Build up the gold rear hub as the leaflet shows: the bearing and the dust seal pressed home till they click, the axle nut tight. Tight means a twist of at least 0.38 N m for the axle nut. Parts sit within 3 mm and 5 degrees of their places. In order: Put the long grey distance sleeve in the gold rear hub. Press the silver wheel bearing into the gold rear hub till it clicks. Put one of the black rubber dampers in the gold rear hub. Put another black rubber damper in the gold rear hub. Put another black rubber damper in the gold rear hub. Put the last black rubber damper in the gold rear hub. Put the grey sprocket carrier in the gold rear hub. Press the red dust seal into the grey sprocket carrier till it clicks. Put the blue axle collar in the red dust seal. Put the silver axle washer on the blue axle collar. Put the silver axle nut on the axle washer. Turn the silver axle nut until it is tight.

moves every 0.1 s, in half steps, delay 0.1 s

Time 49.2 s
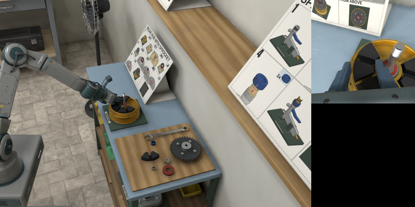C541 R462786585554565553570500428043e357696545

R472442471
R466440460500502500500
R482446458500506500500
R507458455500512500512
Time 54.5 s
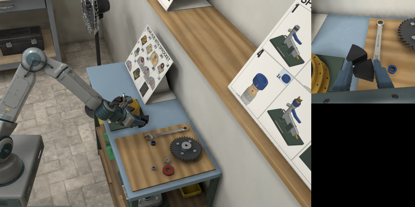C541 R492780540563564545559499419036e383695535

R482488563500458500500
R481488561500460500500e513502495
R481488561500460500500e514506500
R481488561500458500500e518508498
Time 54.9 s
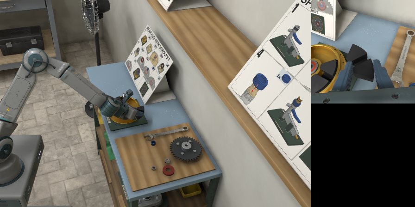C541 R488778553547564561579499439036e385695534

R482488560500458500500e520510497
R479488560500458500500
R478488561500460500500
R479488560500460500500
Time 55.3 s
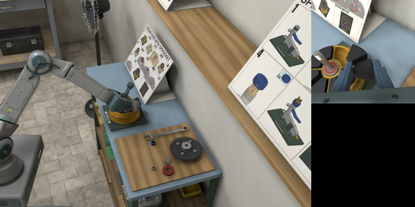C541 R484775565528564572593499464036e389697533

R480494559500460500500
R482502551500462500500
R487520534501474501500
R493532516501488501500
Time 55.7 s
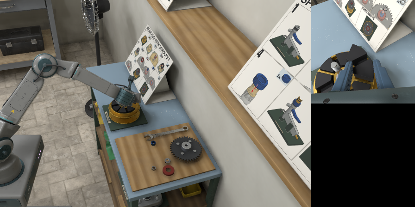C541 R480776576509564577599500489036e394702534

R499526504
hold
hold
hold
R501508499501500501500
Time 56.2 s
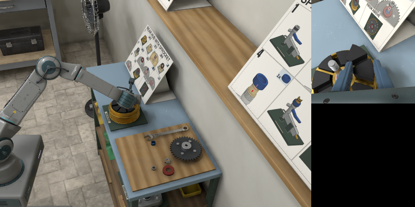C541 R480779576508563577599500490036e395704534

R501518499504500501500
R501524499e510518507
R500526497
R500524497
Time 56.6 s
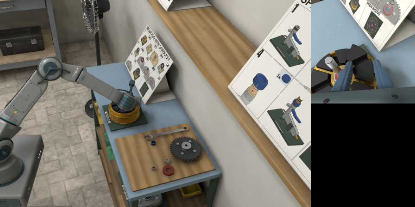C541 R480783576507562578599501490036e397706535

R501522499
R501514499
hold
hold
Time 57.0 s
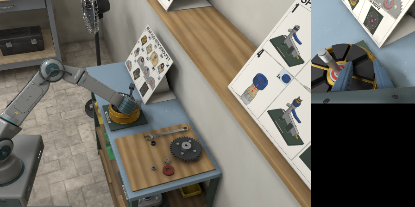C541 R480787576507562578599501490036e398708535

hold
R500500500500498500514
R500498500500498500507
hold
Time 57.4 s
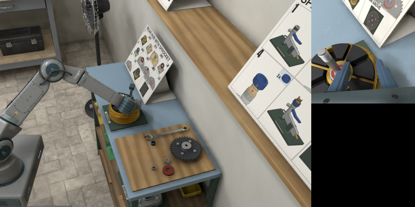C541 R480787576507562578600501491043e398708535

hold
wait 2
R498482490
R498462476500502500500
R506448450500506500500
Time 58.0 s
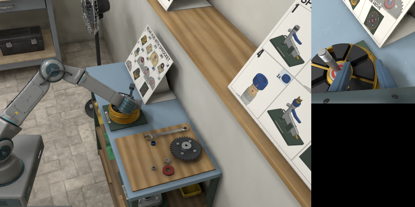C541 R480784575507562578600501491043e397705534

R519452430500512500500
R549474422501522499500e512486478
R574496427501532499521
R590510431501540499500
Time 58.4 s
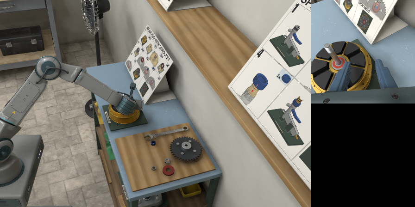C541 R486777561516561577598500479044e399702530

R591510429501542499500
R588508427503540497500
R589508430503540497500
R589510430503540497500e529528492
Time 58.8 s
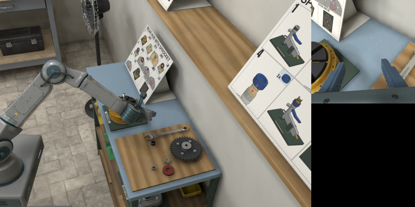C541 R505779547538560570588500453064e406706526

R589508430503542497500
R588510427501542499500
R587508428501542499500
R587508428501540496500
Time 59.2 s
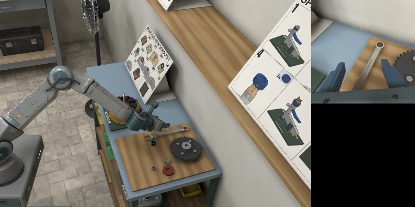C541 R523781532556559557571500430064e413712523

R587508428501540496500
R584508428503540497500
R576510434503538497500
R555516453500528497500
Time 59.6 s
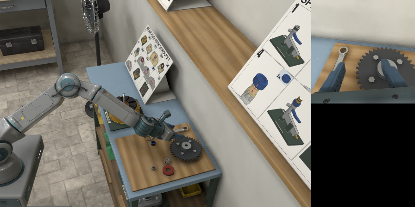C541 R540783517571558540549500413064e420719519

R533524474499516499500
R514518491500506500500
hold
hold
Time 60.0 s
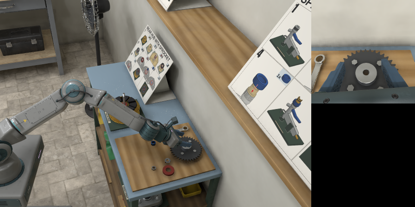C541 R546787512575558533540500408064e423722518

hold
R503512500e503514506
R507526498
R508540500
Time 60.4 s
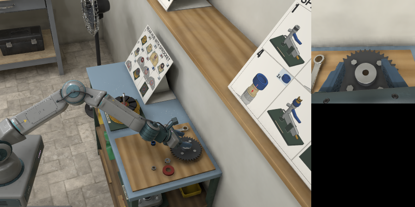C541 R547789512575558533540500408064e423725519

R507538498
R503534500
R501528501
hold
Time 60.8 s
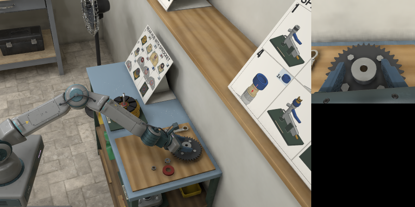C541 R548797512575557533540500408064e425729518

hold
R499498499
hold
R500500500500500500460
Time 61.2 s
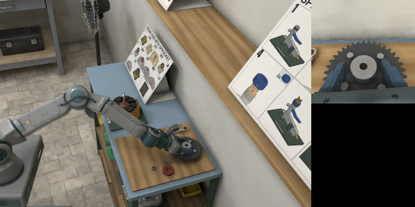C541 R548797512575557533540500408064e425730518

R499500501500500500460
R500500500500500500460
R499500501500500500490
R499496501500500500490
R496478502500500500490
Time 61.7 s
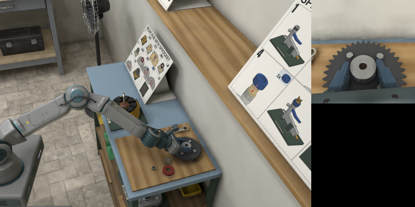C541 R548797512575558533540500408045e425729518

R486456506
R461434518500500497500
R430426530
R409436541501498499500
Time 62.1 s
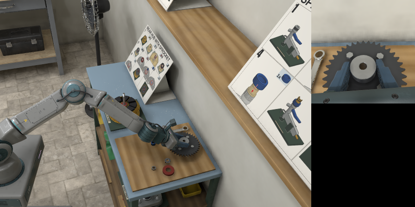C541 R540788515575558532540499408045e418720523

R404442544
R401450544501498499500e413436542
R401450547e410438537
R401452547501498499500
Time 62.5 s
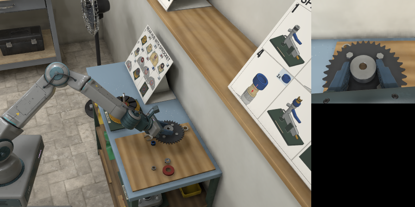C541 R521778525575558533541500409045e401706531

R401450544
R401452544501498499500
R401452547501498499500
R401452547
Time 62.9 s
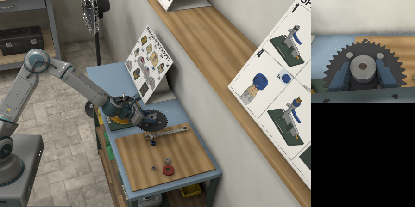C541 R501769535574557534542500409045e381692533

R401452544501498499500e401446486
R404452544e403450477
R411456542501498499500e411454469
R430464533e431464468
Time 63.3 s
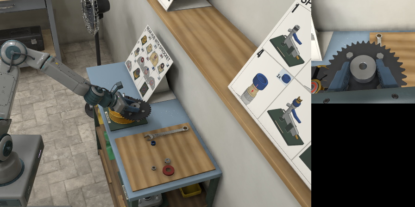C541 R481760544574557535543499410045e362681529

R453474521e454476476
R478484509500498500500e478488488
R492492503e493496496
Re499500499
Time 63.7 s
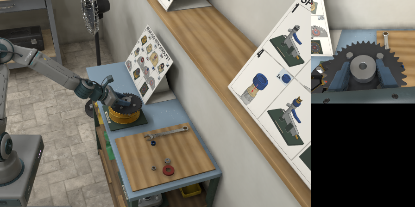C541 R475757547573558536545500410045e356678525

hold
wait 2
R499494499
R499492499
hold
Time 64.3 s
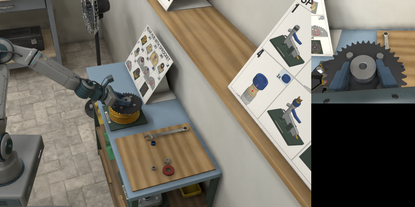C541 R475757547573558536544499410045e356678525

R499494499501500499500
hold
hold
R495496520
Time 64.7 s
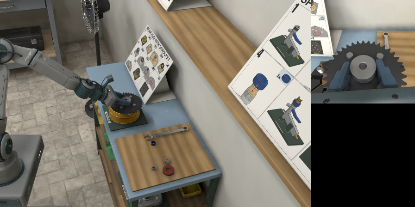C541 R475757547573557536544500410045e356678525

R490496546
R484496578500500497500
R480496597
R479498604
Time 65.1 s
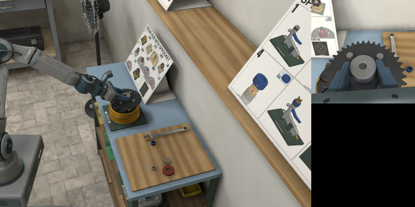C541 R473757560574557536544499410045e353680528

R480498597
R486506570
R490516543
R495524517
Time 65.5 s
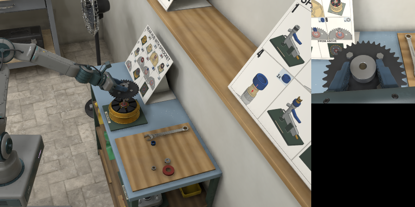C541 R470760576574557536544499410045e352683532

R497522506
R500516497
R500512497
hold
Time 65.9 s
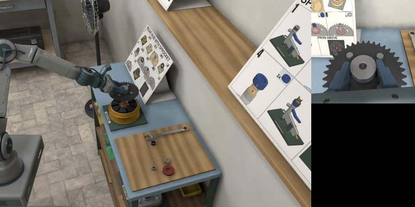C541 R470765577574557536544499410045e351688538

R497498497500500497500
R497494497
hold
R499498499
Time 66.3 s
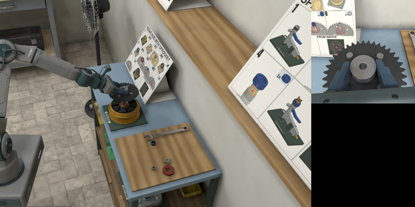C541 R470765577574557536544499410045e350689539

R500516497
R499534499
R500550500
R499552501
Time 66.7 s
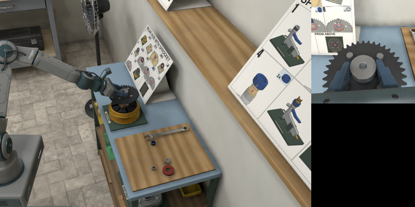C541 R470772576574557536544499410045e350695545

R499544499
R499530499
R499520499
R499518499
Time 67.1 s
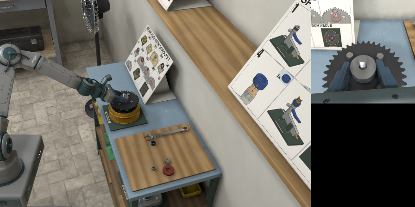C541 R470780576574557536544499410045e349703551

R499512499
hold
hold
R500498497500500500515
R500498497500500500510
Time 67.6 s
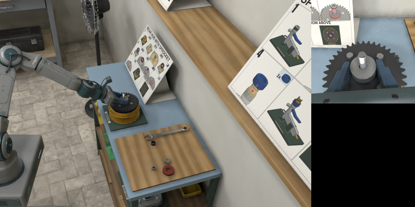C541 R470782576574557536544499410045e349705552

hold
hold
R499502501
hold
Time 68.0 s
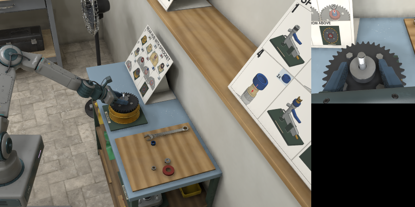C541 R470782576574557536544499410055e349705552

hold
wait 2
R501502499
hold
hold
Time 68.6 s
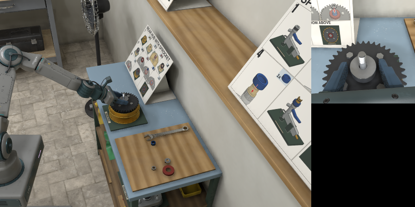C541 R470782576574557536544499410055e349705552

hold
R491480495
R480460489
R463442478
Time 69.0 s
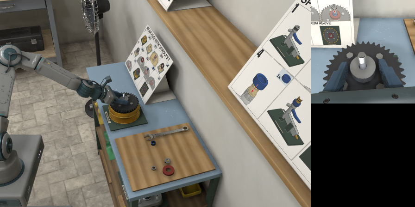C541 R469778575574557536544499410055e347701550

R457438473
R476446467
R509464459500498503517
R542492441
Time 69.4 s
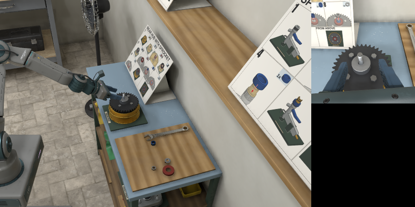C541 R464768569574557536545499411072e344690540

R557514422499496501500
R563528410
R565530408500496500500
R567528406
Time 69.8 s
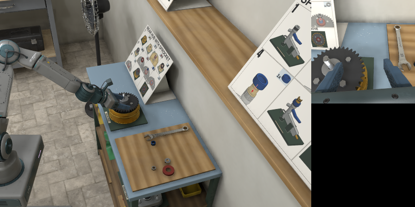C541 R476772552573557538547499412072e358693542

R565528408500496500500e592528502
R564528409499496501500e596530494
R565528408499496501500e600530487
R565526408499496501500e600530479
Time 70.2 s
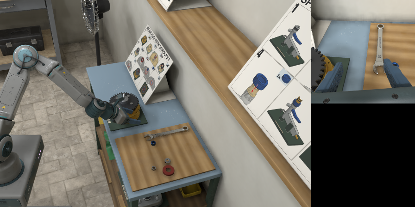C541 R489778533571558539549499413072e377698541

R565528408e600534473
R565528410499496501500e598536466
R565528408e598538460
R565528408500496500500e595540455
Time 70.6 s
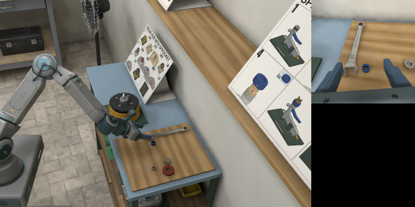C541 R503784515570559541551499414072e397706534

R565526408500496500500e590542448
R565528408e587544442
R565526408499498501500e582546437
R563526410499496501500e576546434
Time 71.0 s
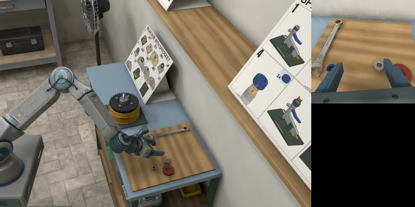C541 R516789496568559542553499415072e415714523

R557528419
R541530442500498500500
R523530467
R508518488
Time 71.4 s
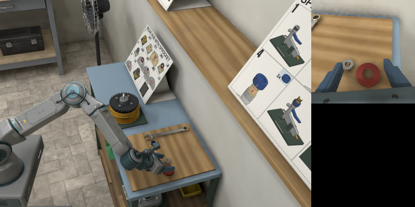C541 R525795483567560544555500416072e426722512

hold
hold
hold
R500500500
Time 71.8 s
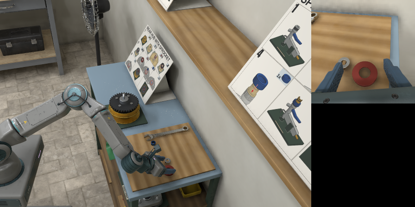C541 R525796483567560544555500416072e426723512

R503510500
R507526504
R509538505
R506542503
R501530499
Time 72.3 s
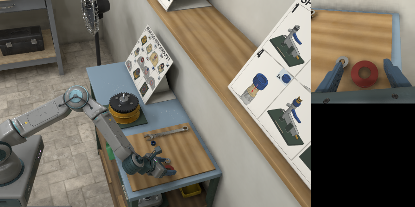C541 R526802483567560544555500416072e428727511

R500514497
hold
R499500501
hold
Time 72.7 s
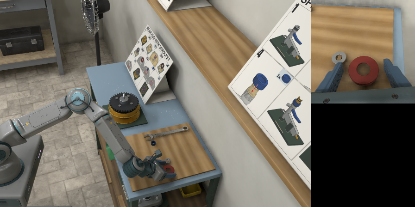C541 R526805483567560544555500416072e429728511

hold
R500500500499500501460
R500500500499500501460
R500500500500500500460
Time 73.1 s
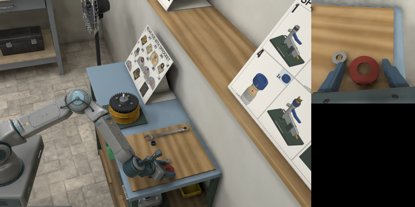C541 R526805483567560543555499416052e428728511

R500500500501500501490
R500496500501500501490
R497478503500500500490
R493458510
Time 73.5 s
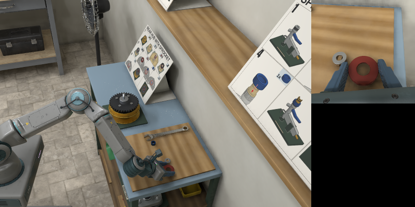C541 R526803484567560544555500416052e428727511

R477444536500498500500e467460532
R459442563
R449448586500498500500
R445452591500498500500
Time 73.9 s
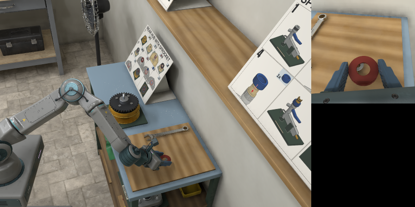C541 R519792495567560544555500417052e419717520

R443458592
R443458592501496501500e424456552
R443460595
R445460594
